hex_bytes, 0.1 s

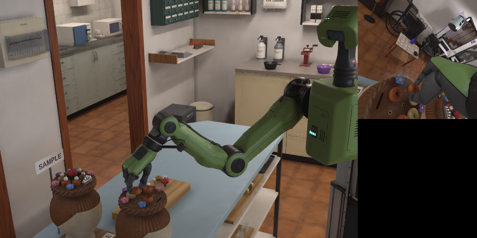R -152 639 1175, -19 96 19, -70 0 -71, 13, tips 16 26 124, 15 63 125, 7 45 62, -10 42 56. Base. Camera 1734, -1 33 94, 100 3 0

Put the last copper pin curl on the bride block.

80C80784C800800800FFF800800800800800800800800800800800800800800800
